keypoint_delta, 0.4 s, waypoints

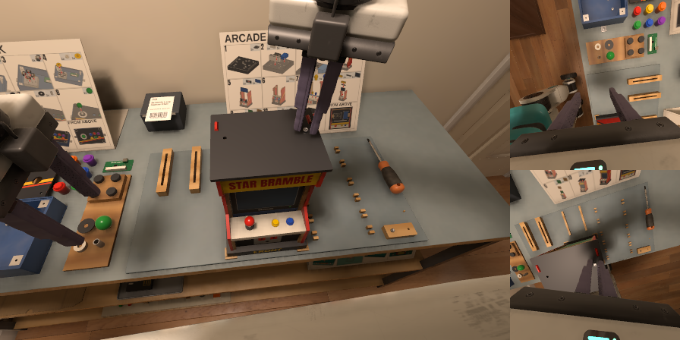R 82 246 271, 0 100 0, 95 0 -31, 14. L -264 319 151, 0 100 0, -10 0 99, 70. Base. Head -8 54. Camera 546, 0 81 59, 100 0 0

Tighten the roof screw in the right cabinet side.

R500500500504500469495500530 L500500500 B500500500
